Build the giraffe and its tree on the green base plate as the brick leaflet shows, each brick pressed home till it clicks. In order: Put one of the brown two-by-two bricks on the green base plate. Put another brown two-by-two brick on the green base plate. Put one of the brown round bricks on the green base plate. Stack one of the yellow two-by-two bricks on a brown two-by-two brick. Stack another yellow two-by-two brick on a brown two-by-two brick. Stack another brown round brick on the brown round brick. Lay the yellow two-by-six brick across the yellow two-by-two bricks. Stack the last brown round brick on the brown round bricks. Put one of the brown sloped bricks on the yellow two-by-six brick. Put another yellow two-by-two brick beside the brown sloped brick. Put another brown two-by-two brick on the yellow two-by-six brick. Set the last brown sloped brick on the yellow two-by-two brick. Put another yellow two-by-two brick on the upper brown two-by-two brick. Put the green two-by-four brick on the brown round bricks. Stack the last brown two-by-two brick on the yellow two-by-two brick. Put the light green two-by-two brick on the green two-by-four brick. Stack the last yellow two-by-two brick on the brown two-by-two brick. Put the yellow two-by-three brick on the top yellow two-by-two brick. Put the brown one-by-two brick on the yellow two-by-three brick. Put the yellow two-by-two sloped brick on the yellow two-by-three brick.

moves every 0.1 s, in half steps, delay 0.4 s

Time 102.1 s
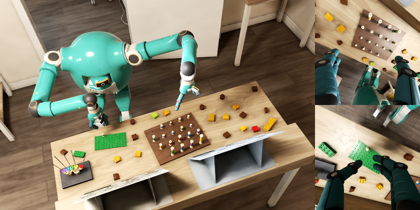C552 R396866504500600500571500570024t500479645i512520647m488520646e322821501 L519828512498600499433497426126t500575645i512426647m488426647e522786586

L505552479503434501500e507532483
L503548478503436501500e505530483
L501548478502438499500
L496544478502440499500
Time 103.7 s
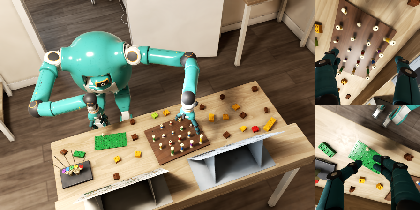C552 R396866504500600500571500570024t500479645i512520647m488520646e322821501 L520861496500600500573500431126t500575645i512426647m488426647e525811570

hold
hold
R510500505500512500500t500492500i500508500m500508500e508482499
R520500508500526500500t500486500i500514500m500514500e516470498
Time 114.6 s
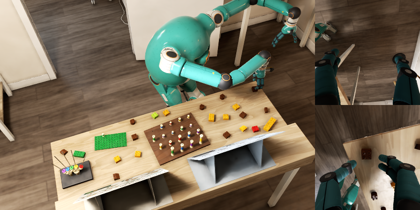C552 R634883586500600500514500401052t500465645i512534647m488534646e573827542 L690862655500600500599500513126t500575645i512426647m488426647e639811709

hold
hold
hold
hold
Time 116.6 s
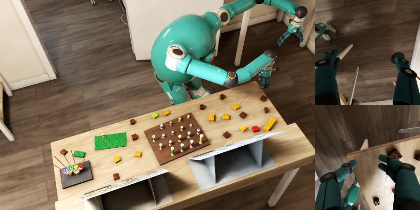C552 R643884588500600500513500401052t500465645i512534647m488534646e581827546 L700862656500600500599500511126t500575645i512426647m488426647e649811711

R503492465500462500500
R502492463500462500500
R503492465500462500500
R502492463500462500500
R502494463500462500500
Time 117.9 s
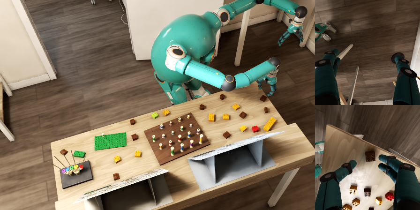C552 R645881569500600500574500433052t500465645i512534647m488534646e577825537 L700862656500600500599500511126t500575645i512426647m488426647e649811711

hold
R499520498t500502500i500498500m500498500
R499538498t500508499i500493499m500494499e498514501
R497546499t500505500i500495500m500495500e499516503
R500538500m500497500
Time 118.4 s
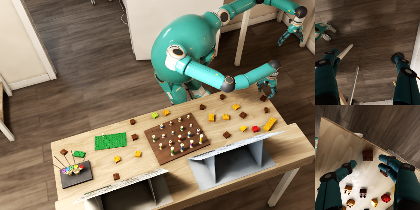C552 R645884567500600500576500435052t500465645i512534647m488534646e576826536 L700862656500600500599500511126t500575645i512426647m488426647e649811711

R500528500t500513497i500490498m500490498
R500518500t500501500i500499500m500499500
Rt500511497i500491498m500491498
R500502500t500512497i500490498m500490498
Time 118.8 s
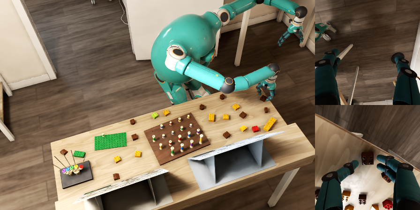C552 R645891566500600500576500435042t500471645i512529646m488529646e576828536 L700862656500600500599500511126t500575645i512426647m488426647e649811711

Rt500512497i500490498m500491498
Rt500519493i500484495m500485496
Rt500526488i500478492m500479493
Rm500478493
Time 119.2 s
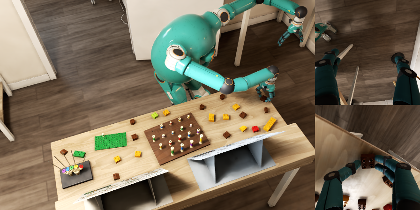C552 R645894566500600500576500435029t500478644i512524645m488524645e576830537 L700862656500600500599500511126t500575645i512426647m488426647e649811711

Rt500528486i500476491m500477491
hold
hold
R490484497
R478468493
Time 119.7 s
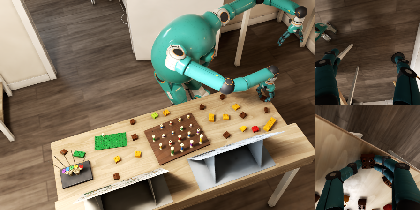C552 R645894566500600500576500435026t500480644i512522645m488522645e576830537 L700862656500600500599500511126t500575645i512426647m488426647e649811711

R457456488
R436452482
R421452475500498500500
R412454472
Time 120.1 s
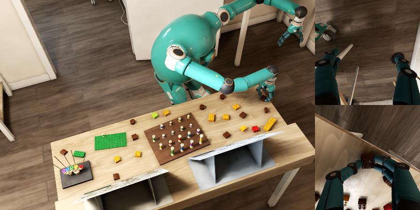C552 R644893566500600500576500435025t500480644i512522645m488522645e575830536 L700862656500600500599500511126t500575645i512426647m488426647e649811711

R408456473501498502500e438478433
R406458474501498502500e436476438
R403460473501498502500e431478444
R403462471501498502500
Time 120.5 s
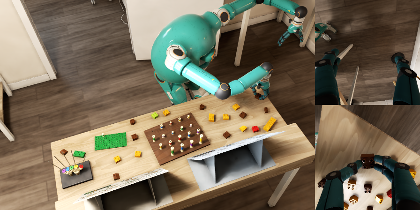C552 R632883563501600499577499436025t500480644i512522645m488522645e567827523 L700862656500600500599500511126t500575645i512426647m488426647e649811711

R403464471501498502500
R403466473501498502500
R403466473
R405468472501498502500
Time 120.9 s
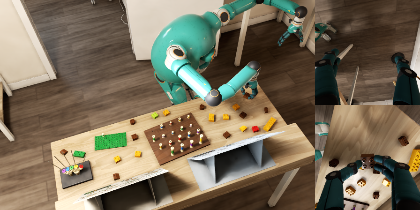C552 R611874557501600500578499437025t500480644i512522645m488522645e552822510 L700862656500600500599500511126t500575645i512426647m488426647e649811711

R415472475
R427476479501498502500
R448482485
R467490491
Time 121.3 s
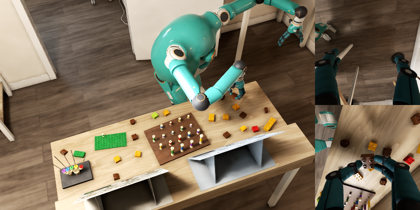C552 R590866551501600500578499438025t500480644i512522645m488522645e535818500 L700862656500600500599500511126t500575645i512426647m488426647e649811711

R483496495
R495498498499498503500
hold
R502500499501500502500
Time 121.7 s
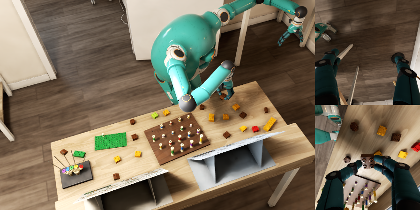C552 R575861546501600500579499439025t500480644i512522645m488522645e519813496 L700862656500600500599500511126t500575645i512426647m488426647e649811711

hold
hold
hold
B500499494
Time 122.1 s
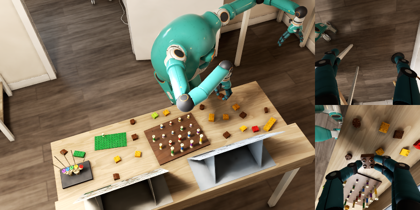C552 R572861546500600500580500440025t500480644i512522645m488522645e517812496 L700862656500600500599500511126t500575645i512426647m488426647e649811711

B500497484
B499495473
B498493462
B498491452
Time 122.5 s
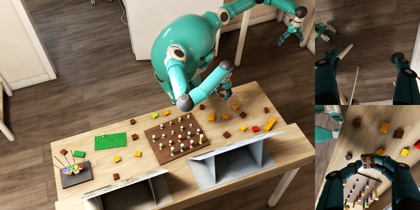C552 R572861546499600500580501439025t500480644i512522645m488522645e517812496 L700862656500600500599500511126t500575645i512426647m488426647e649811711

B498490443
R500500500 B498489435
B498488429
B497486425
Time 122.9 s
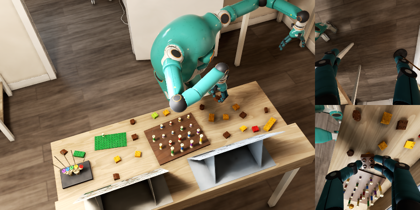C552 R564861541499600500575501434025t500480644i512522645m488522645e505812496 L699862642500600500600500504126t500575645i512426647m488426647e653811700

B497486422
B497486421
B497486422
B497487424
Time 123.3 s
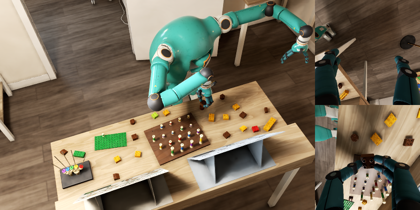C552 R542861533499600500561500421025t500480644i512522645m488522645e476812500 L694862607500600500599500485126t500575645i512426647m488426647e660811672

B497487427
B498488433
B498489440
B498491448
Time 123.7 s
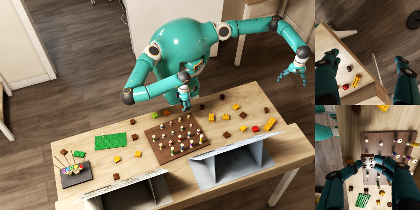C552 R513861529500600500541500409025t500480644i512522645m488522645e441812512 L677862565500600500593500462126t500575645i512426647m488426647e660811637

B499493457
B499495468
B499496479
B500498490
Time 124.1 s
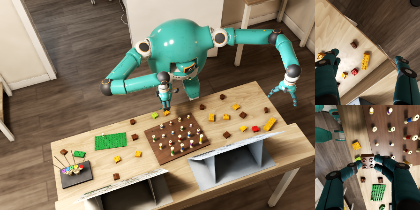C552 R488861531500600500521500402025t500480644i512522645m488522645e413812529 L656862533500600500583500444126t500575645i512426647m488426647e653811607

hold
hold
hold
hold
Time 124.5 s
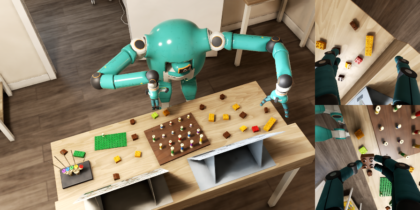C552 R475861534500600500511500401025t500480644i512522645m488522645e401812540 L643862518500600500577500436126t500575645i512426647m488426647e648811593

hold
hold
hold
R485504493
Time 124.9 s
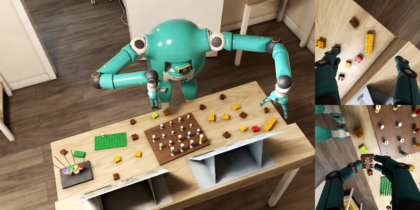C552 R475861534500600500511501401025t500480644i512522645m488522645e401812540 L642862518500600500576500436126t500575645i512426647m488426647e648811592

R467508484
R444512473
R427516467
R414518461
R411520457498498501500
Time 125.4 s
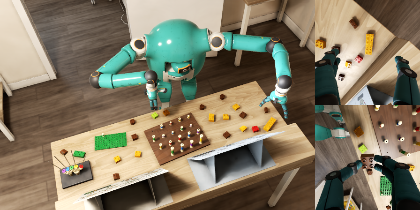C552 R473861533500600501511501401025t500480644i512522645m488522645e400812541 L642862518500600500576500436126t500575645i512426647m488426647e647811592

R408520456
R408522456
R408522456
R408524456
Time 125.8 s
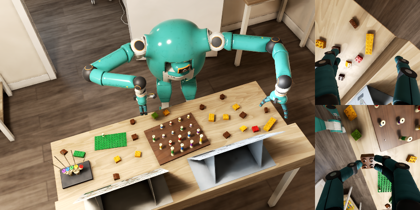C552 R457865526500600500511500401025t500480644i512522645m488522645e389811552 L642862518500600500576500436126t500575645i512426647m488426647e647811592

R409524458
R411524457497498499500
R411526457
R411528457
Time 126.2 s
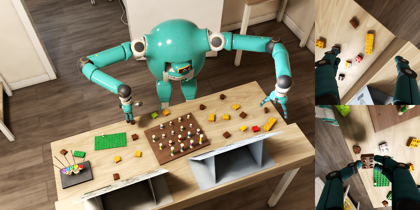C552 R437870516500600500512500401025t500480644i512522645m488522645e381807564 L642862518500600500576500436126t500575645i512426647m488426647e647811592

R411530457
R413532457e501506497
R421532462
R431530467
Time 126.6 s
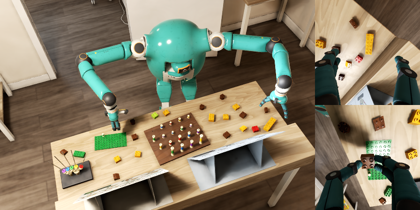C552 R420875508501600499512499401025t500480644i512522645m488522645e378806571 L642862518500600500576500436126t500575645i512426647m488426647e647811592

R444534473
R457530479498500501500
R474524488
R487520494
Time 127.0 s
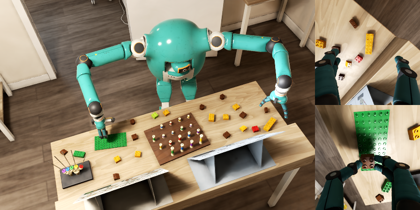C552 R399882498501600499512499401025t500480644i512522645m488522645e378807570 L642862518500600500576500436126t500575645i512426647m488426647e647810592

R495512498
R497504499
hold
hold
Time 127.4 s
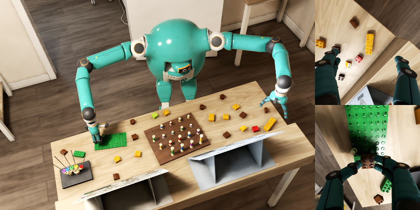C552 R391888495501600499513499401025t500480644i512522645m488522645e379812568 L642862518500600500576500436126t500575645i512426647m488426647e647811592

R503506497
R505510496499500503500
R503512497
R502510499
R500510500
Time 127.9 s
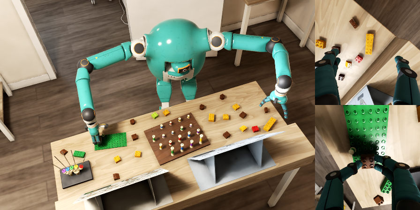C552 R390889494500600499513498401025t500480644i512522645m488522645e379812567 L642862518500600500576500436126t500575645i512426647m488426647e647810592

R500508500
R500510500
R500512500t500527487m500476491
R500518500
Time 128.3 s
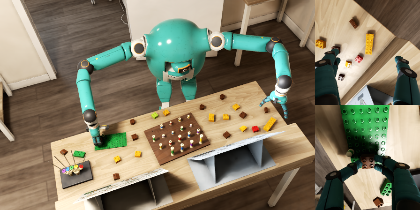C552 R391892494499600498513498401025t500480644i512522645m488522645e379814567 L642862518500600500576500436126t500575645i512426647m488426647e647810592

R500522500
R500524500
hold
hold
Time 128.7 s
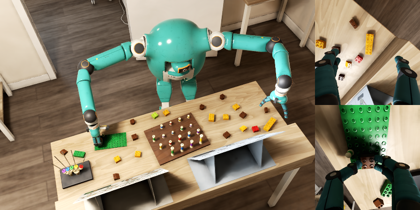C552 R391893494499600498512498401025t500480644i512522645m488522645e379814566 L642862518500600500576500436126t500575645i512426647m488426647e647810592

R500508500
R500496500
R497494499
R497496499499502498500
R500504500
R500512500500500500500
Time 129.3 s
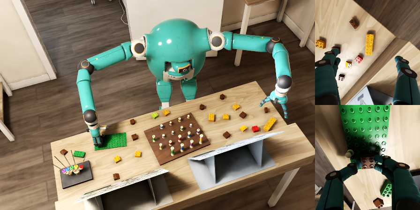C552 R391893494499600498513498401025t500480643i512522645m488522645e379814566 L642862518500600500576500436126t500575645i512426647m488426647e647811592

R500518500
R500520500
R498520501
R498516501
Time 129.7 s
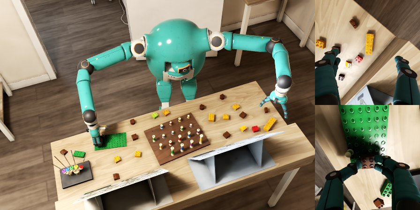C552 R391893494500600498512498401025t500480643i512522646m488522645e379814567 L642862518500600500576500436126t500575645i512426647m488426647e647810592

hold
hold
R500508500t500515495i500488497m500488497
R500502500t500499500i500499500m500499500
R500500500t500498500i500501500m500501500
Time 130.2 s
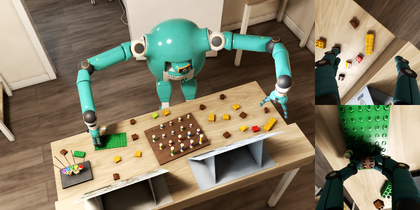C552 R391894494500600497512497401025t500480643i512522645m488522645e379815566 L642862518500600500576500436126t500575645i512426647m488426647e647810592

Rt500498500i500503500m500503500
Rt500498500i500504500m500504500
Rt500495500i500505500m500505500
Rt500493501i500505500m500505500
hold
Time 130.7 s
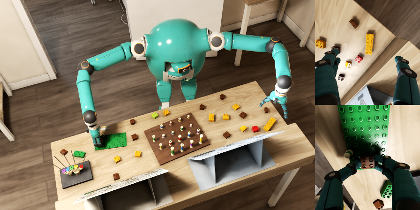C552 R391893493500600498512498401030t500477644i512524646m488524646e379815566 L642862518500600500576500436126t500575645i512426647m488426647e647811592

R500498500t500496501
R503482501i500501501m500501501
R509462501t500495501i500504501m500504501
R529444505500494500500
R551436507502488499500
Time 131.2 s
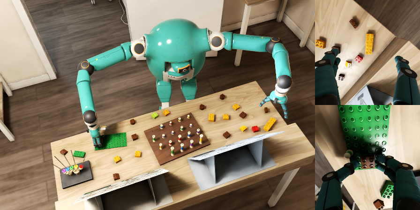C552 R391894494500600498512498401041t500471645i512529646m488529646e379815566 L642862518500600500576500436126t500575645i512426647m488426647e647810592

R576446511502484499500i500502500m500502500
R594462513502482499500
R603480515503482501500e513498476
R605492514502482499500
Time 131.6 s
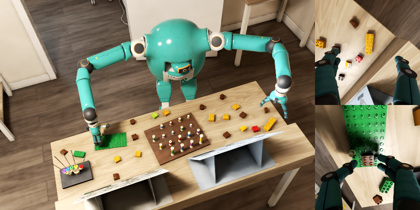C552 R394886494500600498514498401049t500466646i512532647m488532647e379812567 L642862518500600500576500436126t500575645i512426647m488426647e647810592

R607502515502482499500
R603510515502482499500
R591520512502484499500
R577524509502486499500
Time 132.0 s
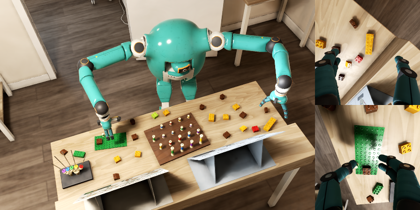C552 R412877497499600499526499403052t500465646i512534647m488534647e380810565 L642862518500600500576500436126t500575645i512426647m488426647e647811592

R553526507
R529522505500496500500
R512514504
hold
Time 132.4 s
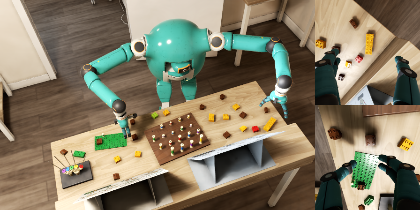C552 R432879499500600500537500407052t500465646i512534647m488534647e385815556 L642862518500600500576500436126t500575645i512426647m488426647e647811592

hold
hold
R504522501500502500500t500503500i500498500m500498500
R509542501500504500500t500508498i500494499m500494499
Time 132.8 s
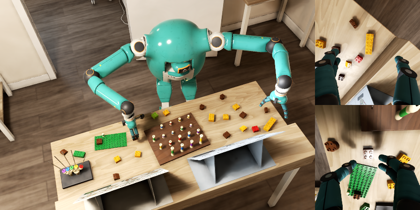C552 R442883501499600500542500409052t500465646i512534647m488534647e388819553 L642862518500600500576500436126t500575645i512426647m488426647e647811592

R509548501500504500500t500503500i500498500m500498500
R504538499t500511497i500491498m500491498
R500528500t500502500i500497500m500497500
R500516500t500502500i500496500m500496500
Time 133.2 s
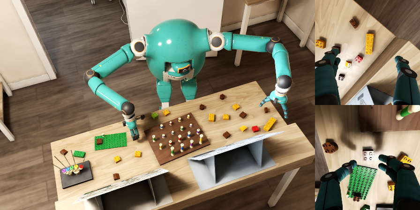C552 R443887501500600500542500409050t500466646i512533647m488533647e388820552 L642862518500600500576500436126t500575645i512426647m488426647e647811592

R500508500t500507499i500494499m500494499
Rt500500501i500499501m500499501
Rt500506499i500495499m500495499
Rt500498501i500501501m500501501
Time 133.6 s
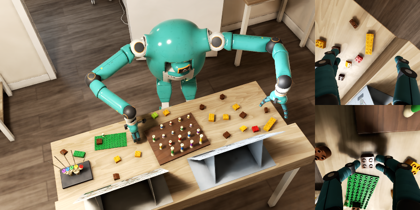C552 R444894501500600500540500408035t500475644i512527646m488527646e389824552 L642862518500600500576500436126t500575645i512426647m488426647e647811592

Rt500511497i500491498m500491498
Rt500522491i500483494m500483494
Rt500530485i500476491m500476491
Rt500528486
Rt500529486i500476491m500476491
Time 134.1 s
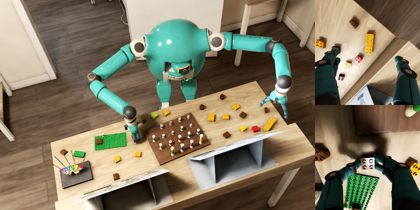C552 R444895501500600500540500408031t500477645i512524646m488524646e389824552 L642862518500600500576500436126t500575645i512426647m488426647e647811592

Rt500528487
hold
hold
R493484498
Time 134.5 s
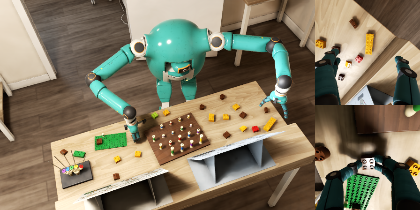C552 R444895501500600500540500408025t500480644i512522646m488522646e389824552 L642862518500600500576500436126t500575645i512426647m488426647e647811592

R482466498
R458458494499508498500
R433458490499518498500e472458533
R411468489499522498500
R404478485498524501500
R406494487498524501500
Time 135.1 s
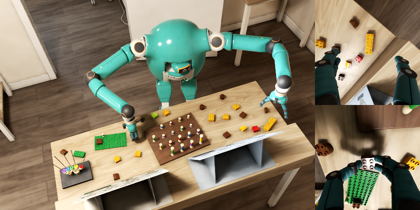C552 R441890501500600500540500408025t500480644i512522646m488522646e388822553 L642862518500600500576500436126t500575645i512426647m488426647e647811592

R415504488500522500500
R431518491500516500500
R451526494498512501500
R471528497
